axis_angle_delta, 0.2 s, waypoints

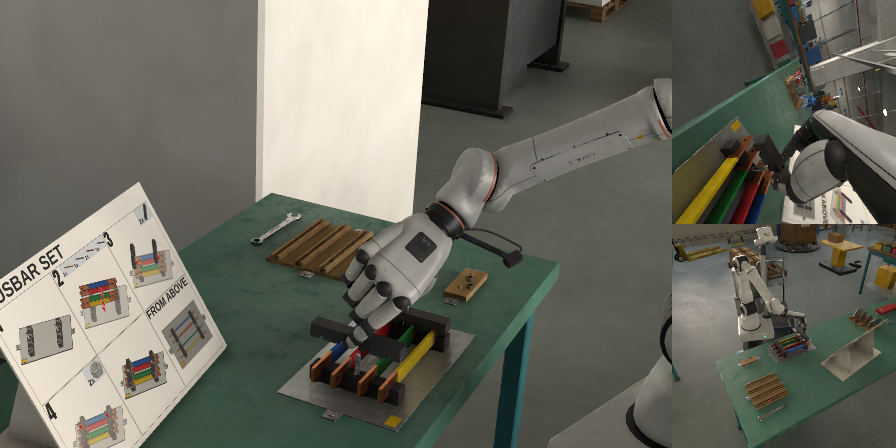R 419 353 962, 48 27 -84, -37 92 9, 7, tips 22 47 176, 22 88 178, 10 64 89, -14 60 80, -31 59 72. Base. Camera -545 1387 1772, 64 -65 -41, -70 -72 4

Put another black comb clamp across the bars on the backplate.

position: -0.3 0.1 -0.9; rotation: -0.04 0.90 0.43 0.7; gripper: 0.0; thumb: 0.1 0.8 -0.2; index: 0.1 -0.8 -0.2; middle: 0.0 0.0 0.0; ring: 0.0 0.0 0.0; little: 0.1 -0.1 0.1
base: 0.0 0.1 0.0
